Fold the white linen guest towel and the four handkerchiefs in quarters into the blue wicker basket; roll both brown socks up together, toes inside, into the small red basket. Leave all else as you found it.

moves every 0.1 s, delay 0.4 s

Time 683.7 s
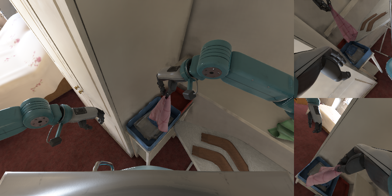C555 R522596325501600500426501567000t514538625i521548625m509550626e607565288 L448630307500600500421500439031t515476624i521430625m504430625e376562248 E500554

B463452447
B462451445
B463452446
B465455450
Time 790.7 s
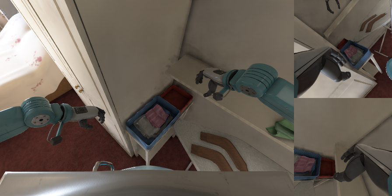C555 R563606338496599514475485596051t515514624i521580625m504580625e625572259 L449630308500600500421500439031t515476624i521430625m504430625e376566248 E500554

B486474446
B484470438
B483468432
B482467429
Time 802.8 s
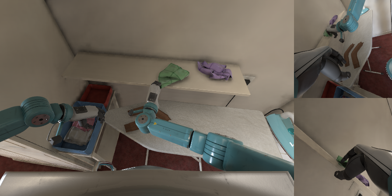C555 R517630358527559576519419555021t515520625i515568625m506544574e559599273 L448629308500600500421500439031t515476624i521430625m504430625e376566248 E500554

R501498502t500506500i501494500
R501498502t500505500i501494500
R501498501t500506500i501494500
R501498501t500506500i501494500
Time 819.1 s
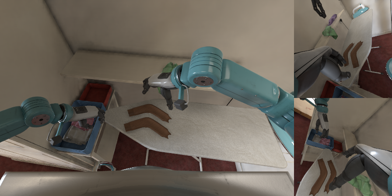C555 R514596318500600500423500564096t515488623i522605625m504606625e600572288 L448630308500600500421500439031t515476624i521430625m504430625e377566247 E500554

R500521500e498523500 L500521500e500522500
R500521500e498523500 L500521500e500522500
R500521500e498523500 L500521500e500521500
R500521500e499523500 L500520500e500520501
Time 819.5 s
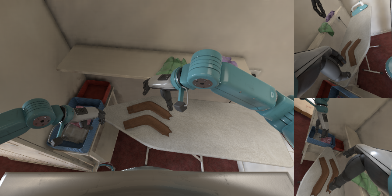C555 R514598317500600500423500564096t515488623i521604625m504607625e599574287 L448631308500600500421500439031t515476624i521430625m504430625e377567247 E500554

R500522500e499523500 L500521500e500521500
R500520500e499523501 L500521500e500521500
R500520500e498523501 L500521500e500521501
R500521500e498523501 L500520500e499520501
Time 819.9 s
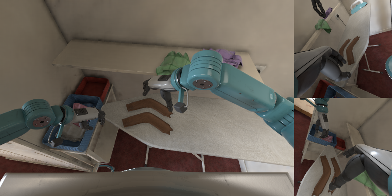C555 R514598317500600500423500564096t515488623i521604625m504607625e599577286 L448631307500600500421500439031t515476624i521430625m504430625e377568246 E500554

R500521500e498523501 L500520500e499520501
R500517500e498522502 L500518500e499520501
R500512500e497519504 L500513500e498516501
R500506500e497512503 L500506500e499509500
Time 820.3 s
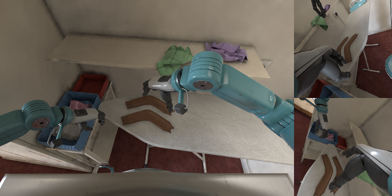C555 R514598316500600500423500564096t515488623i521604625m504607625e598578285 L448631306500600500421500439031t515476624i521430625m504430625e377568246 E500554

hold
hold
hold
hold
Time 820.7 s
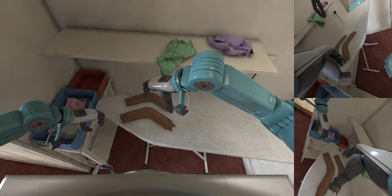C555 R514596315500600500423500564096t515488623i521604625m504607625e598577285 L449630305500600500421500439031t515476624i521430625m504430625e376566245 E500554

hold
hold
hold
hold
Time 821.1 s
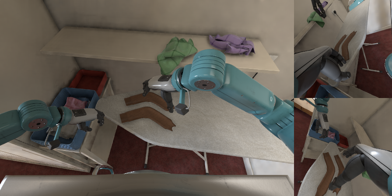C555 R513596315500600500423500564096t515488623i521604625m504607625e597577285 L448629305500600500421500439031t515476624i521430625m504430625e376566245 E500554

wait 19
R502501500t500508501i500496500m500495500 L501498502499499498500
R504502500500501500500t500514501i500491500m500489500 L503496505497498496500
R506503499t500515501i500489500m500487500 L506494508496498494500
R508504499500501500500t500513500m500487500 L508492511495497492500
R511505499500501500500t500512500i500492499m500487500 L510491513493496489500
R512505499500501500500t500514500i500488500m500487500 L510490515492495488500
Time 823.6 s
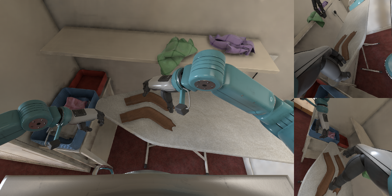C555 R514596315500600500423500564096t515490623i521603625m504606625e598577285 L449629305501600500421501439031t515476624i521430625m504430625e376566245 E500554

R513506499500502500500t500514500i500487500m500488500 L511490515493495488500
R513506499t500511500i500488500m500488500 L512490515493495488500
R513506499500501500500t500508500i500488500m500489500 L512490516492495487500
R513507499500501499500t501504499i500496500m500498500 L512491516492495487500
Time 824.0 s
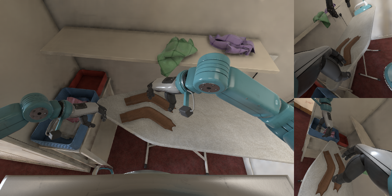C555 R517597314500600500424500565071t515505624i521592625m504591625e601578282 L452626309511599493424504435031t515476624i521430625m504430625e378568248 E500554

R512507499500502500500t500499500m500499500 L512491516492495488500
R513507499500502500500t500499500i500499500 L512492515492495488500
R514507498t501510498i500491498m500495499 L513492515493495488500
R513507498500501500500t500501500i500498500m500499500 L513492515493495488500
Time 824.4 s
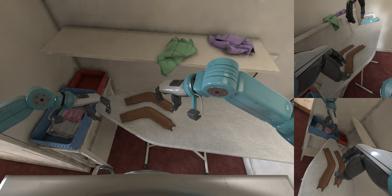C555 R522600314500600500425500567041t515520624i521577625m504576625e607578278 L458622315530594483430510429031t515476624i521430625m504430625e381572252 E500554

R513507498t500504500i500498500m500499500 L513493515492495488500
R514508498500502500500t501512497i500493498m500496499 L513494515492495488500
R514508498t500500501i500499500m500500501 L514494516492495488500
R514508498500502500500t500495501i500502501m500499501 L514494516492494488500
